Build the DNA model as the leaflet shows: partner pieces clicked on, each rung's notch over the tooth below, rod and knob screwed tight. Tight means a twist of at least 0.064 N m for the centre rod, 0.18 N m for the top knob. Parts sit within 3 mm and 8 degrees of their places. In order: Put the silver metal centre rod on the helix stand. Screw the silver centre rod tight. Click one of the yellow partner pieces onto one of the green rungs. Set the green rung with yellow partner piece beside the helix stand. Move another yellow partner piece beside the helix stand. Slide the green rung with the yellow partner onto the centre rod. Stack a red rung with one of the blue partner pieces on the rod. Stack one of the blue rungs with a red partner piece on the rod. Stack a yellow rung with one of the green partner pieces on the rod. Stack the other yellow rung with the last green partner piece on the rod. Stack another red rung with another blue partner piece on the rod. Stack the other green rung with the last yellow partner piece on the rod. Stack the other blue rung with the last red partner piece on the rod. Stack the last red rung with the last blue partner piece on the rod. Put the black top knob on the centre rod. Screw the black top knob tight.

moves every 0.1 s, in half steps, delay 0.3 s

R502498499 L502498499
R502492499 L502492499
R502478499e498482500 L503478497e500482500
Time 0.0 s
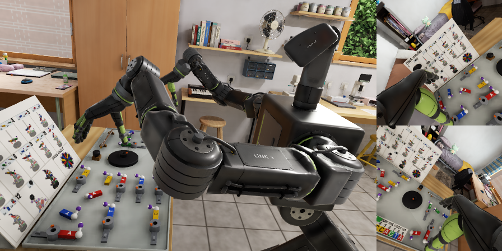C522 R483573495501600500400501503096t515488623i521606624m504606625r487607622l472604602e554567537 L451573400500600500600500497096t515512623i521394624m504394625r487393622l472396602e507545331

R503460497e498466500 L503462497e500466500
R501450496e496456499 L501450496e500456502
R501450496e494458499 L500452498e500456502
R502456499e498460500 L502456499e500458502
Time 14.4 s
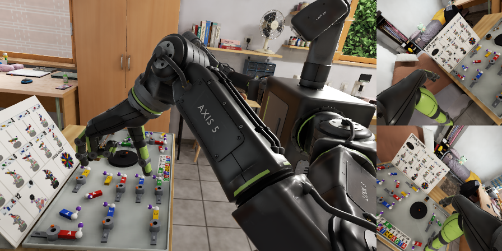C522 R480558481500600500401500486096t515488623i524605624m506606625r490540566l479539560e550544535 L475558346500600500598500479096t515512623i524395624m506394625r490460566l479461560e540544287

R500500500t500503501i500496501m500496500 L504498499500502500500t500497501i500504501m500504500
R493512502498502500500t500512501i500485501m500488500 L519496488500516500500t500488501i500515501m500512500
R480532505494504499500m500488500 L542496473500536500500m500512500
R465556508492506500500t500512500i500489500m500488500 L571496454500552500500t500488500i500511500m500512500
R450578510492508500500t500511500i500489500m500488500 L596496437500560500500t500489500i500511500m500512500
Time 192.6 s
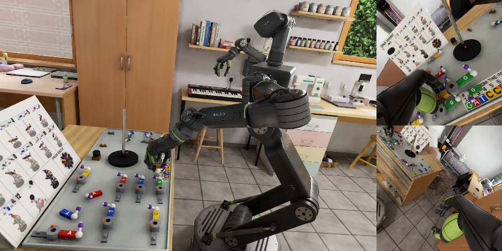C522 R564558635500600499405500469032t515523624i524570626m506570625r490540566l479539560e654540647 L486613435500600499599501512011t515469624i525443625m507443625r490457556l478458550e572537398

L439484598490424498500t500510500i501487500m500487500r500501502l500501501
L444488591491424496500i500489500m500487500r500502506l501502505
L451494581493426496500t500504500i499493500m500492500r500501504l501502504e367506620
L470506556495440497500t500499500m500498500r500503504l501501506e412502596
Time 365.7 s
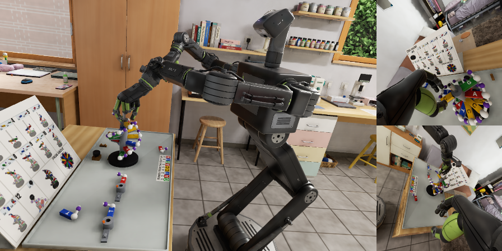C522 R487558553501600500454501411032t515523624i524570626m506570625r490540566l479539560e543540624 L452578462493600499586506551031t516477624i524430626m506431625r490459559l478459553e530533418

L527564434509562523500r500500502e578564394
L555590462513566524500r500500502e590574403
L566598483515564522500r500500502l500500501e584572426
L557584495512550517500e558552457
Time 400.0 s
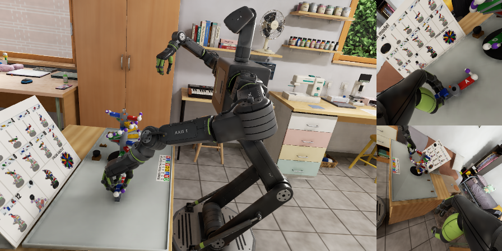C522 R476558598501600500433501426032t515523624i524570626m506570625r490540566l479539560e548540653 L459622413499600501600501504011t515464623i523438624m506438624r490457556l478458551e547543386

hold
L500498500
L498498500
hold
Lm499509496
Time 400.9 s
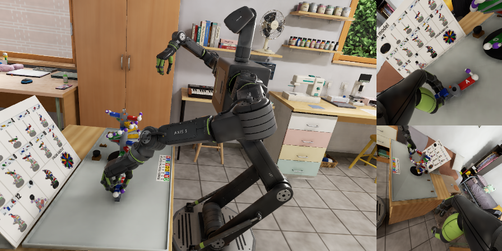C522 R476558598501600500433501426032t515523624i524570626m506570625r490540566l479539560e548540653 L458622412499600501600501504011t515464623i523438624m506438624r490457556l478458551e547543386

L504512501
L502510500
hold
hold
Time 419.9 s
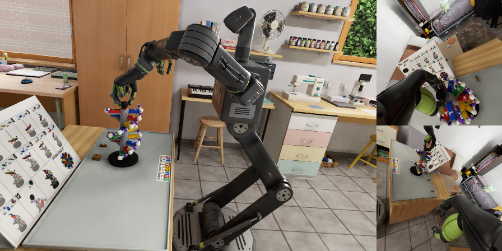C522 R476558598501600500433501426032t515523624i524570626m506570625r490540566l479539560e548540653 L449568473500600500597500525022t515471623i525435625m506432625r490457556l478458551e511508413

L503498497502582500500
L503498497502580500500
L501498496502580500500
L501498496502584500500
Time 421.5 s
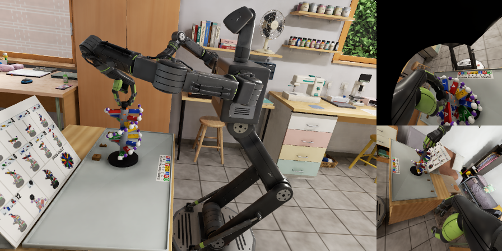C522 R475558598501600500433501426032t515523624i524570626m506570625r490540566l479539560e548540653 L448568471500600502419501442022t515472624i524436625m506433625r490457556l478458551e491531429

hold
L502498499500496502500t501485496i498508498m500506498
L504498499500486502500t500494499i499503499m500502499
L504498499498448500500t500501500i500499500m500499500e517496463
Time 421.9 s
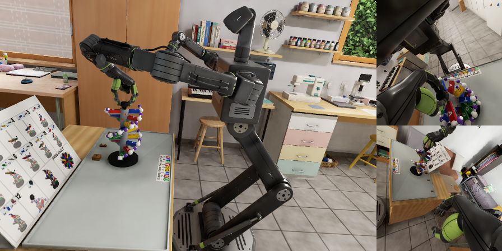C522 R476558598501600500433501426032t515523624i524570626m506570625r490540566l479539560e548540653 L448568472500600501408501462022t516472624i524436625m506433625r490457556l478458551e490526435

L504498499498410500500t500503500i500497500m500497500
L505500497500394500500t500504500i500495500m500495500e553494412
L505498497502392500500t501506500i500491500m500494500r500501504l500501503
L503498497501390502500i500493500m500496500r500501503e573488415
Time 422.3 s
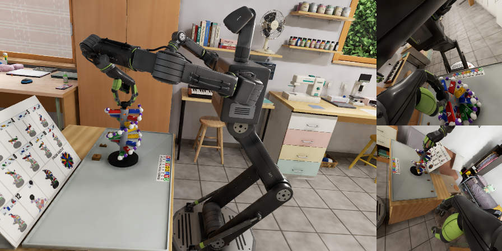C522 R476558598501600500433501426032t515523624i524570626m506570625r490540566l479539560e548540653 L448568472500600500416500446024t515473624i524435625m506433625r490457556l478458551e492525431

L502498499500390502500t500503500i500496500r500502507l501502506
L502498499502396500500r500501504l500501503e569474445
L502498499502402500500l500500503
L502498500500412502500r500500502l500500502
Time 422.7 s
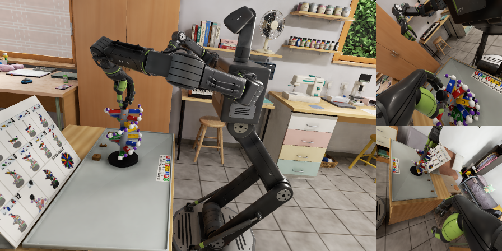C522 R476558598501600500433501426032t515523624i524570626m506570625r490540566l479539560e548540653 L449568472500600500482500402038t515479624i524427625m506427625r490458558l478459553e505523412

L502498500500420502500e540442497
L502498500501424502500r500500502
L504496501500426500500r500500502l501500501e522426528
L504498501500426500500e509434537
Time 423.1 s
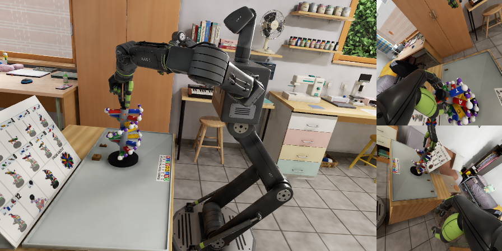C522 R476558598501600500433501426032t515523624i524570626m506570625r490540566l479539560e548540653 L449568472500600500553500415039t515480624i524426625m506426625r490459563l478460557e518516403

L502498500500426500500e497460530
L502498500500420500500l500501501e477490525
L500498500500414500500e460508527
L498498500500406500500e448504543
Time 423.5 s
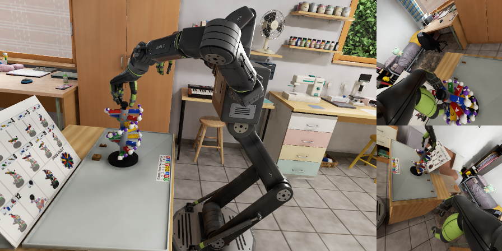C522 R476558598501600500433501426032t515523624i524570626m506570625r490540566l479539560e548540653 L449568473500600501590500457039t515480624i524426625m506426625r490459565l479460559e522501409

L498500500500398500500
L500498500500392500500
L500498500499390498500e448474601
L500500498499390498500
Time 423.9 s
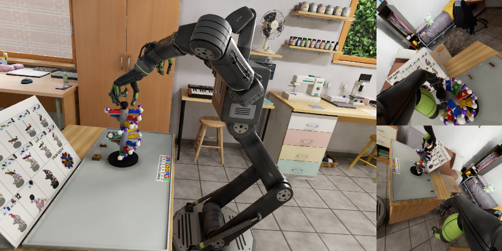C522 R476558598501600500433501426032t515523624i524570626m506570625r490540566l479539560e548540653 L449569473500600501598500520039t515480624i524426625m506426625r490460566l478461560e515501415

L502500499499390498500
L504500499500410498500e467508568
L504498499500454500500
hold
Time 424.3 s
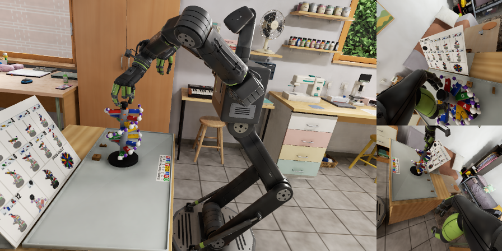C522 R476558598501600500433501426032t515523624i524570626m506570625r490540566l479539560e548540653 L448569473500600501552499585039t515480624i524426625m506426625r490459566l478461560e504496435

hold
L502500499500500498500
hold
hold
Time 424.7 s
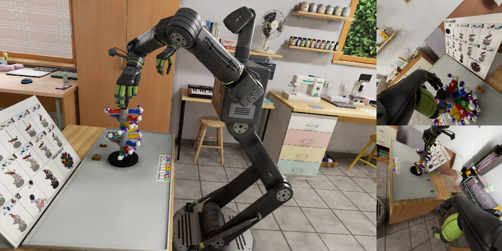C522 R476558598501600500433501426032t515523624i524570626m506570625r490540566l479539560e548540653 L448569473500600501513500599039t515480624i524426625m506426625r490459566l478461560e500497443

hold
L503498497
L503498495
hold
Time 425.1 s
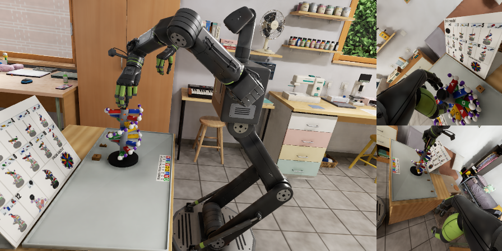C522 R476558598501600500433501426032t515523624i524570626m506570625r490540566l479539560e548540653 L448569473500600501513499599039t515480624i524426625m506426625r490459566l478461560e500497444

hold
hold
Lt500496500i500505500m500504500
hold
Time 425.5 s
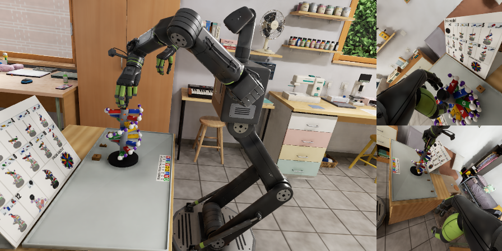C522 R476558598501600500433501426032t515523624i524570626m506570625r490540566l479539560e548540653 L448569472501600501513499599039t515480624i524426625m506426625r490459566l478461560e500497443

Lt500496500i500505500m500504500
Lt500497500i500505500m500504500
Lt500497500i500505500m500504500
Lt500497500i500505500m500504500
Lt500497500i499500500m500504500
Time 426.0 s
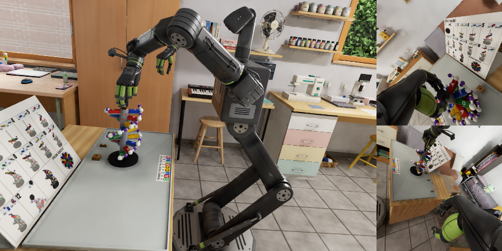C522 R476558598501600500433501426032t515523624i524570626m506570625r490540566l479539560e548540653 L448569472501600501513499599030t515476624i524432625m506431625r490459566l478461560e500497443

Lt500501500m500502500
Lt500495499i499505499m500502499l501500499
Lt500489497i499509498m500504498r500500497l501500497
L502498499500522500500t501487497m500505498
L502498499502566500500i499508498m500506498r500500497l501500497
L504498499502598500500r500500497l501499497
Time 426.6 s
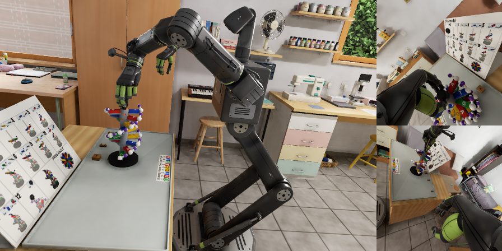C522 R476558598501600500433501426032t515523624i524570626m506570625r490540566l479539560e548540653 L448569472501600501513499599025t515474624i523434626m506434625r490460566l479461559e500497443

L504498499501608502500t501488497i499509498e543500416
L504498499501608502500t500486496i499510497m500507497r500500497l500500498
L506498499500610500500t501484496i499511497r500499497l500500498
L506498499500606500500t501483495m500508497l500500498e549542409
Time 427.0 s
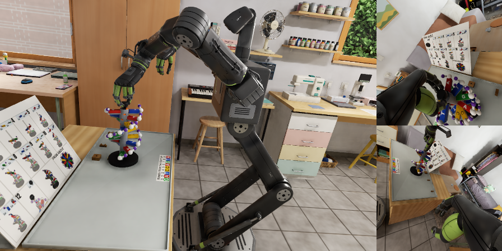C522 R476558598501600500433501426032t515523624i524570626m506570625r490540566l479539560e548540653 L448569472501600501562499578023t516473624i524435626m506435625r490460561l479461555e504497434

L506498499502598500500r500499498l500499498
L506498499502594500500r500499498
L505498497502586500500e526544455
L503498497502580500500
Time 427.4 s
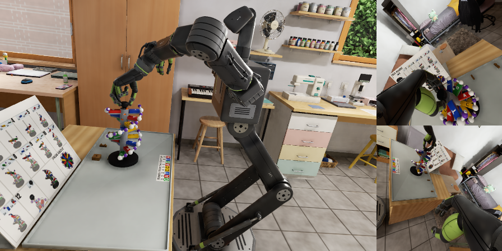C522 R476558598501600500433501426032t515523624i524570626m506570625r490540566l479539560e548540653 L449569472500600500600500509023t516472624i524435626m506435625r490459558l479460553e515502414

L505498497502578500500t501484496r499499499l500499499e497566472
L505500497502580499500e483582477
L505500495500580498500
L505500495500584498500
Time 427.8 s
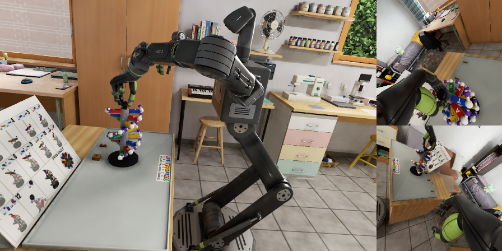C522 R476558598501600500433501426032t515523624i524570626m506570625r490540566l479539560e548540653 L449568472499600500585501447023t515472624i524435626m506435625r490458557l479460552e520512403

L504500499500592498500
L504500499500596498500
L502500499500602498500
L503500497500608498500e428510573
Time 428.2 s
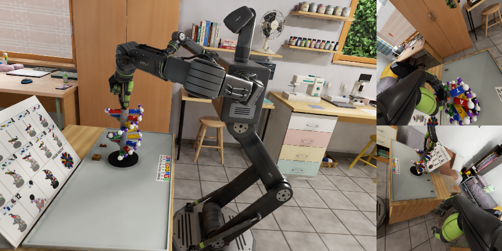C522 R476558598501600500433501426032t515523624i524570626m506570625r490540566l479539560e548540653 L449568471499600500537500407023t515472624i524435626m506435625r490458556l478459551e515525402

L503500497500610500500
L503500497500604500500
L503500497500586500500t502489497i498508497m500506498l500499500e452496577
L503500497498570500500t503486496i498509497
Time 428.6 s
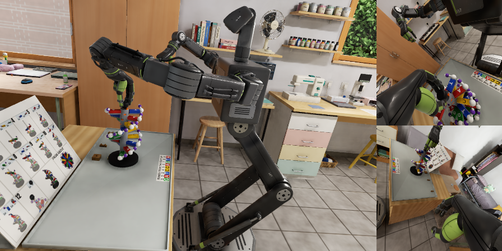C522 R476558598501600500433501426032t515523624i524570626m506570625r490540566l479539560e548540653 L449568471500600501460501408023t515472624i524435626m506435625r490458556l478459551e502530413

L503500495498562500500t503484495i498510497m500507497e478478556
L503500495498544500500t503485496i499509498m500506498e490466541
Lt503483495i499510497m500507497
L503500495500504500500
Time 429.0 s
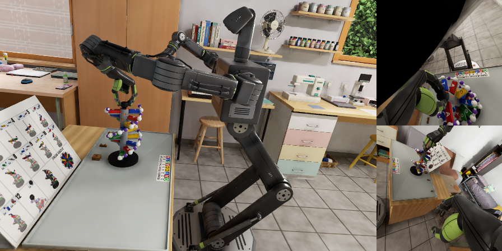C522 R476558598501600500433501426032t515523624i524570626m506570625r490540566l479539560e548541653 L448569472500600501414501449023t515473624i524435625m506435625r489457556l478458551e491530429

hold
L503498497500500500500
hold
hold
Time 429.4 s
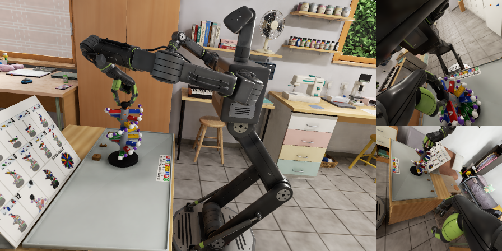C522 R476558598501600500433501426032t515523624i524570626m506570625r490540566l479539560e548540653 L448569472500600501407501463023t515473624i524436625m506436625r489457556l478458551e490526434

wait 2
L503498495500494502500t501490498i499506499m500504499
L503498495500484502500t500499500i500501500m500501500
L503500495500448502500t500502500i500498500m500498500
L503500495500410500500t501504500i500496500m500496500e539498427
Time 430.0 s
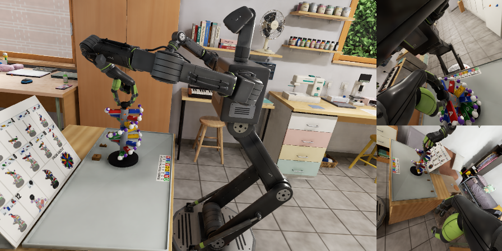C522 R476558598501600500433501426032t515523624i524570626m506570625r490540566l479539560e548540653 L448569472501600501407501463023t515473624i524436625m506436625r489457556l478458551e490526435

L504498493500390500500t502506500i500490500m500493500r500501502l500501501
L503496497500388500500t501505500i500492500m500493500r500500504l500501502e568488410
L504496501502388500500t500502500m500494500r500501503l501502505
L503496503502388500500i499499500m500498500r500501506l501501503
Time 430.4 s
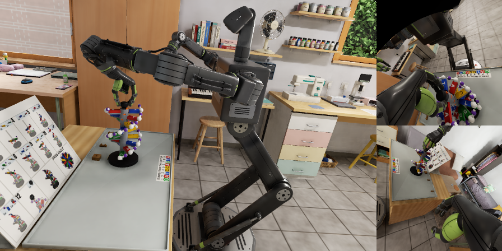C522 R476558598501600500433501426032t515523624i524570626m506570625r490540566l479539560e548540653 L449569472500600500427500432028t514476624i524434626m506433625r489457556l478458551e494526426

L504496501502394500500l501501505e570476443
L504496501503400503500m500501500r500501505l501501504
L503494503503408503500m500501500e553454478
L503494503501418502500
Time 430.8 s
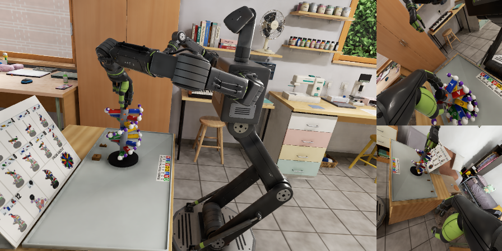C522 R476558598501600500433501426032t515523624i524570626m506570625r490540566l479539560e548540653 L449569471500600499501499400040t515480624i524426626m506425625r490459561l478460555e508523408

L501496502501424502500l500500501e528438511
L501498502502426500500
L502496500502428500500
L502498500500426500500e494468525
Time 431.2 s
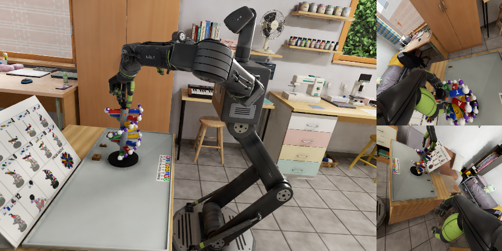C522 R476558598501600500433501426032t515523624i524570626m506570625r490540566l479539560e548540653 L449569472500600500565500424039t515480624i523426626m506426625r490460565l479461559e520513403

L502498500500420500500e474496522
L502500500500414500500e460504529
L500498500500406500500
L500498502500398500500
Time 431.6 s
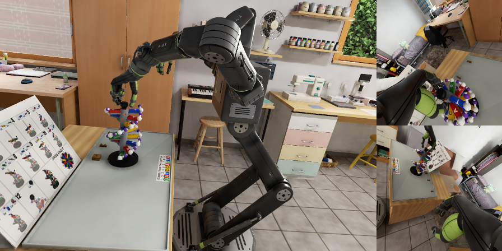C522 R476558598501600500433501426032t515523624i524570626m506570625r490540566l479539560e548540653 L449569472500600501595500470039t515480624i523426626m506426625r490460566l478461559e521502409

L500498502500392500500e449464597
L500498500499390498500
L500498498499390498500
L502500499500390500500e456500588
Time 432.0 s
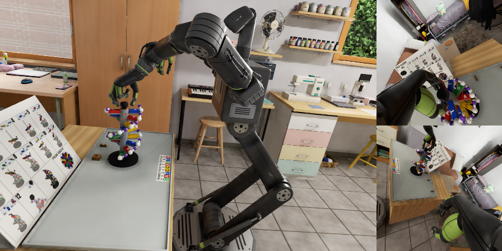C522 R476558598501600500433501426032t515523624i524570626m506570625r490540566l479539560e548540653 L449569472500600501595500530039t515480624i523426626m506426625r490460566l478461559e512499419

L502500499500412500500
L502498499500456498500
L505498497500488498500
hold
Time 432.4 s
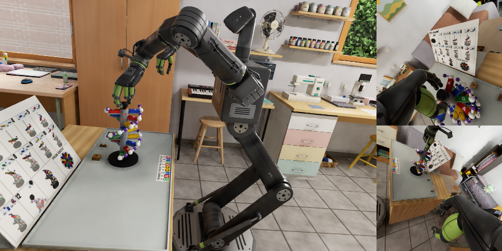C522 R476558598501600500433501426032t515523624i524570626m506570625r490540566l479539560e548540653 L448569472499600501533499594039t515480624i523426626m506426625r490460566l478461559e502496439

hold
Lt500496500i500506500m500505500
hold
Lt500496500i500506499m500505500
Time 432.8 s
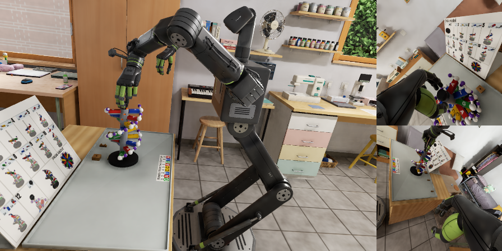C522 R476558598501600500433501426032t515523624i524570626m506570625r490540566l479539560e548540653 L449569472500600501513499599039t515480624i523426626m506426625r490460566l478461559e500497443

Lt500496500i500506499m500505500
L502498499i500505500m500505500
Lt500496500i500499500m500505500
L502498499500522500500t500499500i500501500m500501500
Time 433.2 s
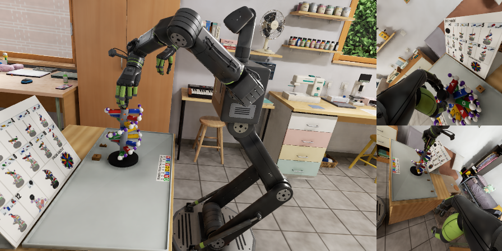C522 R476558598501600500433501426032t515523624i524570626m506570625r490540566l479539560e548540653 L448569472500600501513499599030t515476624i523432626m506431625r490460566l478461559e500497443

L502498499500564500500t500493499i500504499m500503499l501500499
L502498499502596500500t500488497i499508498m500506497r500500497l501500497e538490431
L504498499502608500500t501487496
L504498499502610500500t501486496i499509498m500507497r500500497l501500497
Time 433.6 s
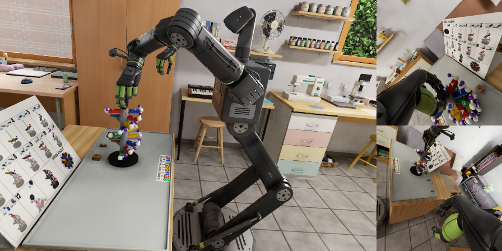C522 R476558598501600500433501426032t515523624i524570626m506570625r490540566l479539560e548540653 L448569472500600501520499598026t515474625i524433626m506434626r490460566l478461559e500497442

L504498499502610500500t501485495i499510497m500508497r500500497l501500498e551530403
L504496499501606502500t500485496l501500498
L506496499501600502500r500500497l500500498
L506498499502592500500i498510497l500500498e536546439
